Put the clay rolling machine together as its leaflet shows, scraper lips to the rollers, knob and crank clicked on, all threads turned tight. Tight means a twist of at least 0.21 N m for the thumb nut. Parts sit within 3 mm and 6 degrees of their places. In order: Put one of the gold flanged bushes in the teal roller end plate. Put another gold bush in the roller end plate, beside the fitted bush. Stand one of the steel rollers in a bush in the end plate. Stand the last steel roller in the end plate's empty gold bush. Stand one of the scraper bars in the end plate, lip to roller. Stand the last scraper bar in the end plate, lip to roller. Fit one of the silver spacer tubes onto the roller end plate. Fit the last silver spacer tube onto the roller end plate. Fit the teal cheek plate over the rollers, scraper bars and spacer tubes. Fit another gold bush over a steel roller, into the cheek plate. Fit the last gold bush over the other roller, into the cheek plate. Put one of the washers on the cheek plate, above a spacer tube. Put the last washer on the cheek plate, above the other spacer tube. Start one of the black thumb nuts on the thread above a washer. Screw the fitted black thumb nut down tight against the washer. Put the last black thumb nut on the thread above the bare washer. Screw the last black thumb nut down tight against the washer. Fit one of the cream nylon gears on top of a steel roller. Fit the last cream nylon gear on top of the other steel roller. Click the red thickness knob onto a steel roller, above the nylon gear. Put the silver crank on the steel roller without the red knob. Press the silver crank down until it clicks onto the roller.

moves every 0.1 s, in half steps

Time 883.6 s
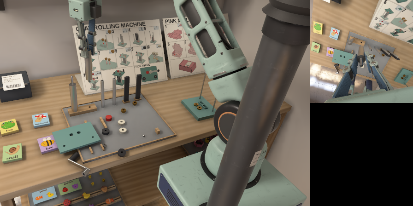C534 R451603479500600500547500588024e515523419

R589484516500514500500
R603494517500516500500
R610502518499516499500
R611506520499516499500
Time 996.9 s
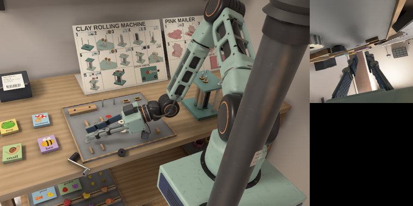C534 R459661432409535479522500403026e554554455

hold
hold
hold
hold
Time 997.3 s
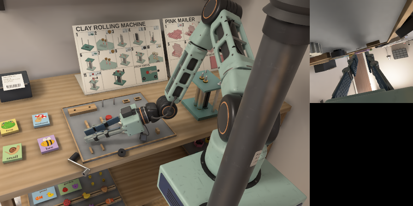C534 R458662432409536479522500402026e553554455

R500508500
R500514500
R501514501
R501512501
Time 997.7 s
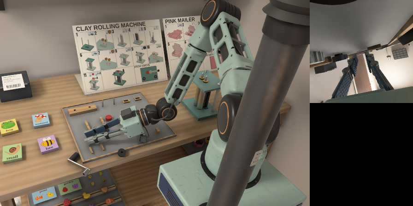C534 R458665432409536479522500402026e553557456

R500512500
R500512500
hold
hold
hold
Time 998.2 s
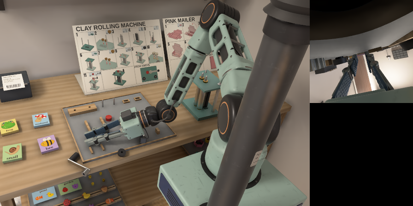C534 R458666432409535479522500403026e553559456

R500506500500500500492
hold
R500504500500500497500
hold
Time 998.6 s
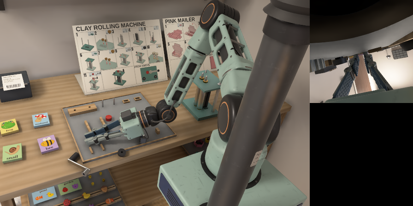C534 R458666432409535479523500403018e553559456

R501504501500500497497
hold
hold
hold
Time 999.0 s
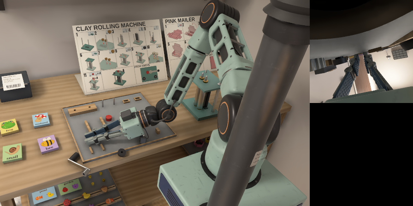C534 R458666432409536479523500403016e553558456

R501504501500500500495
hold
hold
hold
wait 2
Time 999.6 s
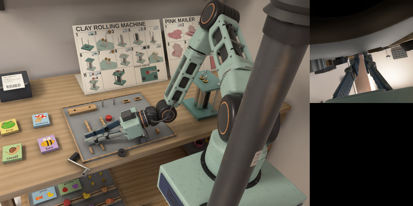C534 R458666432409535479523500403016e553559456

R501480510
R502458520
R501450537
R504456554
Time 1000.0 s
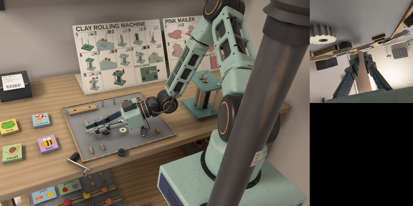C534 R459658438409536479523500403016e554551454

R503464568
R503470571
R503476571
R504480572
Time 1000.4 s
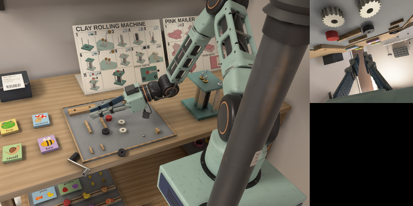C534 R460652453409536478523500403016e554546451

R503484574
R503486574
R503488574
R503490574
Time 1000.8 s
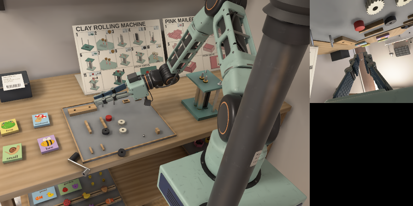C534 R460649467409536478523500403016e553546451

R504494575
R504496575
R504500575
R503502577
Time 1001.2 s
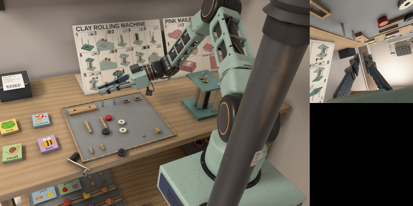C534 R462648486409536478523500403016e552552454

R503512574
R503524565
R503540544
R501556521
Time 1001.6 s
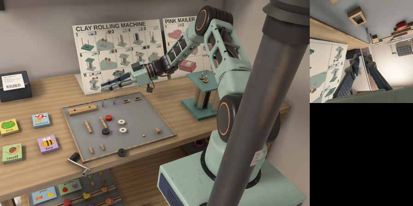C534 R462655498409536478524500403016e549563457

R500564508501502501500
R500560503
R500538500
R500520500
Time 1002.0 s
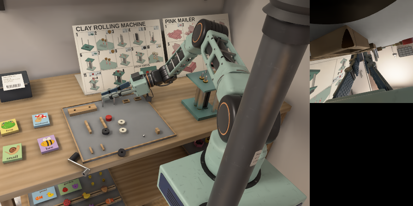C534 R462665498409535478523500403016e549574459

R500510500
R500512500
R500512500499500499500
hold
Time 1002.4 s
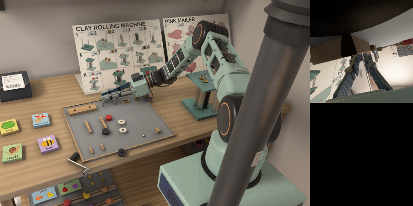C534 R462665498409534478523500403016e549575460

hold
R501484499
R507454499
R528426504
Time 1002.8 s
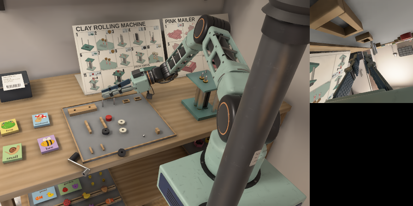C534 R463659498409535479523500403016e550570459

R555420506
R575428510500500500500
R586436510
R593444512
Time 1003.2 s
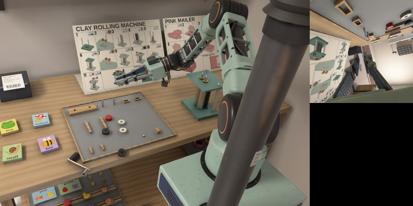C534 R480644500409536480522500402016e558556456

R596450512499500501500
R596456512
R596458512
R600460514
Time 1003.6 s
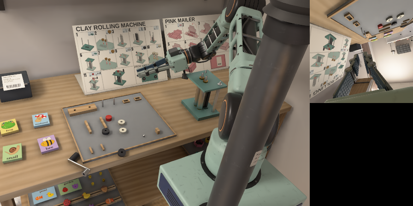C534 R501634503409536480521500402016e568549452

R600460514500500500500
R600464514
R601466512e536498491
R603468514e536506494
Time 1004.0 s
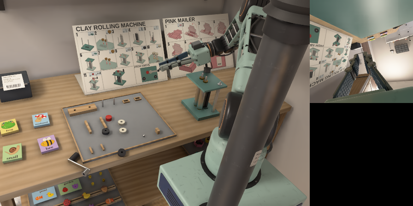C534 R524626506409536481521500402016e577547450

R601468515499502501500
R601472515
R603472514
R604476512
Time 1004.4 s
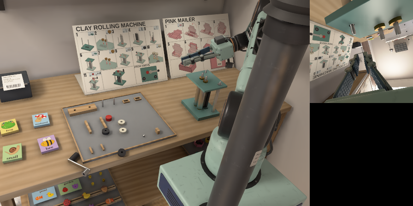C534 R546620509409536481520499402016e586550448

R604478512501500501500
R606484514501502501500
R603490514
R584502512
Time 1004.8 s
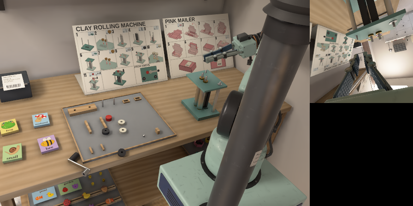C534 R569617511408536482519500402016e596560448

R563516509
R532532505
R510544502
R499532501
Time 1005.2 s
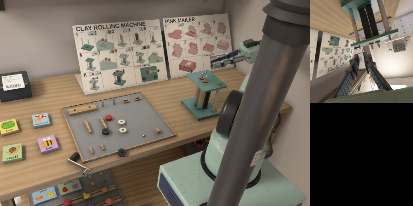C534 R575624512408535482519500402016e600574449

hold
R500500500
hold
hold
hold
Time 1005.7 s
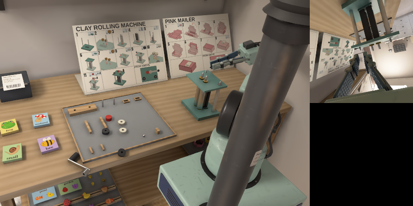C534 R575624512408536482519500402016e600574449

hold
R490500498
R477502496
R473502495
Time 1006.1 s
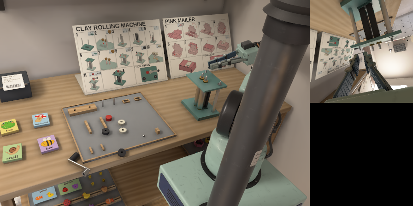C534 R572624512408535482519500402016e600572449

R476502495
R485502495
R492504497
R497506500
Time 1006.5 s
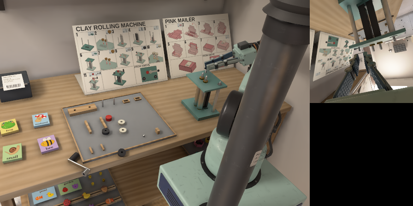C534 R569625511408535482519500402016e598567449

R499508501
R500508500
R500506500
R500506500
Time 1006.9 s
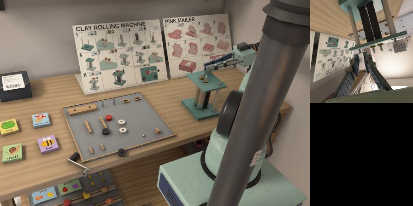C534 R569626511408535482519500402016e598568449

R500508500
R500512500
R500514500
R500510500
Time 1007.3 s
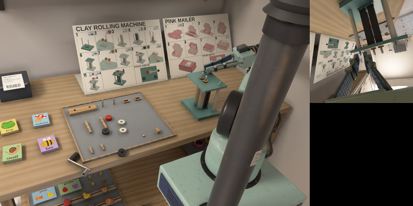C534 R569628511408535482519500402016e598570449

R500510500
hold
hold
hold
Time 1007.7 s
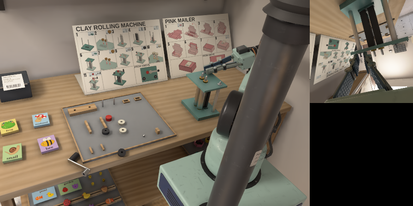C534 R569630511408535482519500402016e598571450

R500500500500500500510
hold
hold
hold
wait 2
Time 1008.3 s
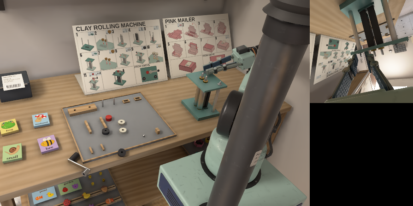C534 R569630511408535482519500402026e598571450

R500472500
R499446499501498499500
R488444490502494496500
R472462479502486490517
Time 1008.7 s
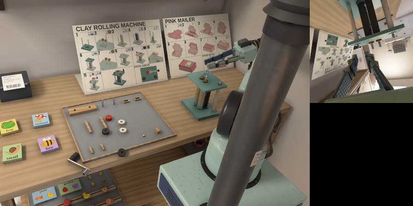C534 R568621510409537481521501402026e597564449

R448484461505476482500
R427502445508468476500
R416514436509462475500
R416520436511460474500
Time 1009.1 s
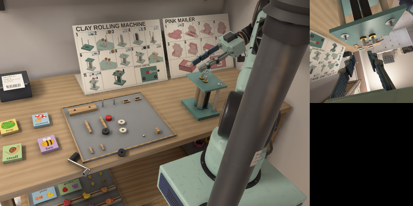C534 R554620499422551465541501409043e584547448

R416524436514460474500
R415524437517460474500
R413524439518460475500
R416526442519462477500
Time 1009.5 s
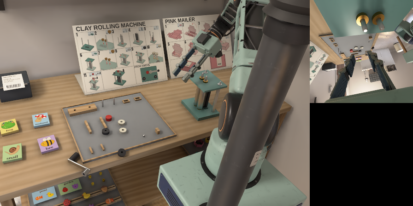C534 R535626486446569452566500425043e566533443

R417528443522462480500
R414528443523462481500
R414528446525462483500
R413528444525460485500
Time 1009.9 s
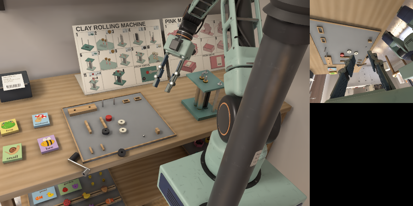C534 R517632474471583453585501447043e550523435

R413528444526460487500
R411530446527462488500
R411532446529464490500
R411534446529462493500
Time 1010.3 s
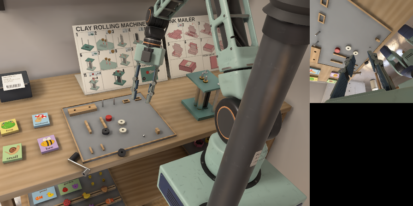C534 R497639462491593466597500474043e535517425

R411536446528462495500
R414540446530462497500
R417546449530462500500
R421552450528462501500
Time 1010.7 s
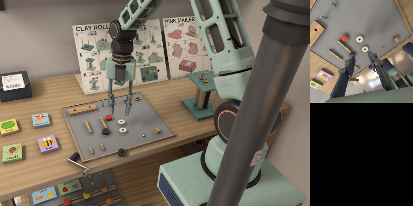C534 R478648451501599486600500504043e522516416

R442556461524468502500
R464552473520476504500
R483532488511488503500
hold
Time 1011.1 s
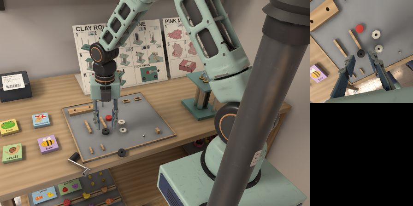C534 R469658444501600500598499522043e513519411

hold
hold
hold
R500516500
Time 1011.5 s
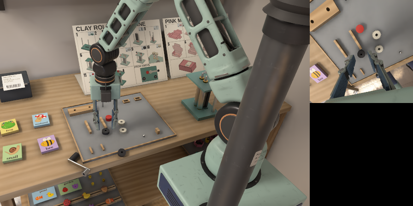C534 R469658445501600500598499522043e513519411

R500530500
R500532500
R500522500
R500512500
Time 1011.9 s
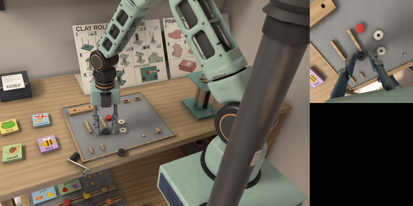C534 R469663445501600500598499522043e510522413

R500504500
hold
R501500499500500500460
R500500500500500500460
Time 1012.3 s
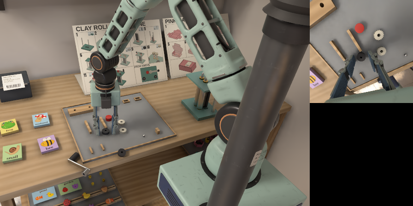C534 R469664445501600500598499522041e510522414

R500500500500500500460
R500500500500500500463
hold
hold
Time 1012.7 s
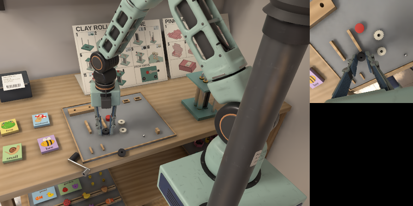C534 R469664445501600500598499522027e510522414

hold
hold
R506472500500488500500
R517442501500472500500
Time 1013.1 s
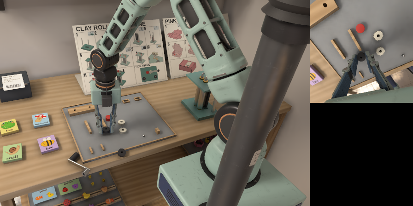C534 R470660445500600500596499528027e511521413

R546426509500454500500
R573428517500438500500
R591434525500432500500
R599444528499432499500
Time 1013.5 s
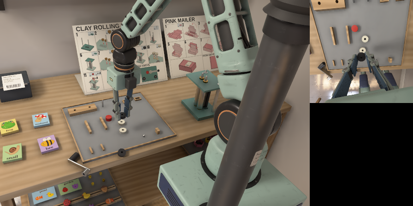C534 R486645448499600501574500568027e529510410

R601450532500430497500
R603454535500430497500
R606456538499430499500
R605458539499430499500
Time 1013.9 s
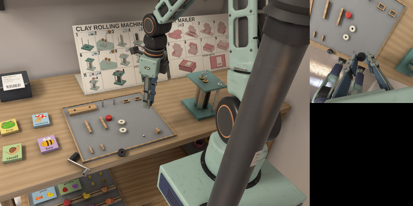C534 R509635456499600500530500595027e546504406

R602462542501430499500
R600464543501430499500
R600466543499430499500
R600466546500430497500
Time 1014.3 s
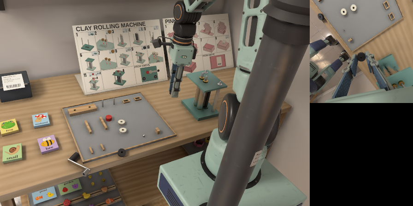C534 R531627465499600500478500598027e557501402

R599468548501430499500
R596470547501430499500
R595474546500428497500
R593476544500428497500
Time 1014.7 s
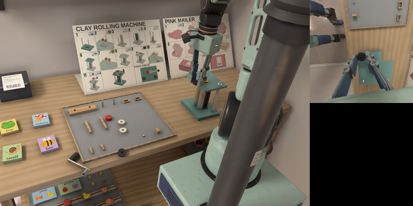C534 R552621475499600499432500573027e565502403

R592478543501430499500
R590482542501432499500
R584492537501436499500
R574504530500444497500
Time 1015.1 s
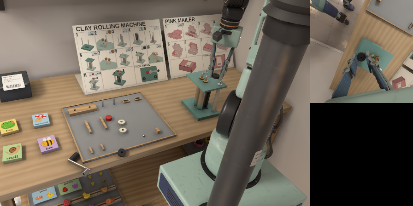C534 R571618484499600499405500532027e573504406

R549520517500462497500
R522530509501478499500
R504524502
R500508500500498500500
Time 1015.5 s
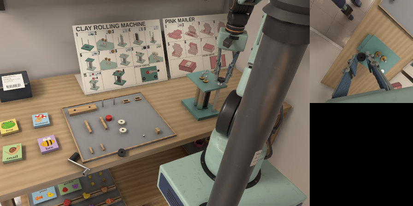C534 R576623485500600499402500518027e578507410

hold
R500500500
hold
hold
hold
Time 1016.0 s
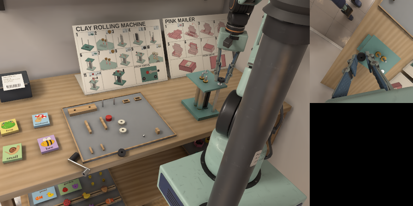C534 R576623485500600499402500518027e578507410

R502500511
R503500521
R504500519
R501500510
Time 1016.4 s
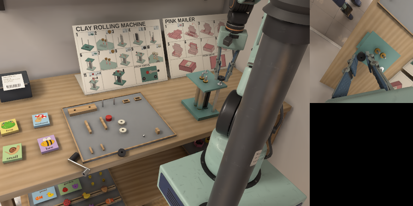C534 R577623488500600499402500518027e579509412

R500504503
R500508500
R500508500
R500506500
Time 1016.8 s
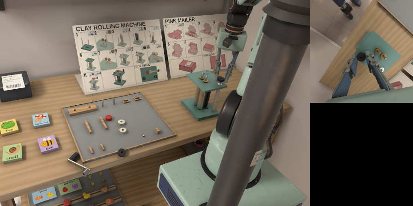C534 R577624489500600499402500518027e579509413

R500508500
R500510500
R500512500
R500510500
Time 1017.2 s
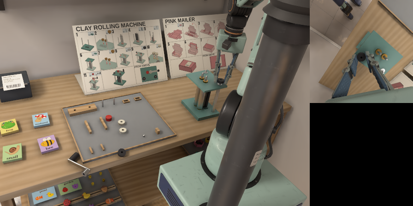C534 R577626488500600499402500518027e579510414

R500506500
R499504501
hold
R499504501
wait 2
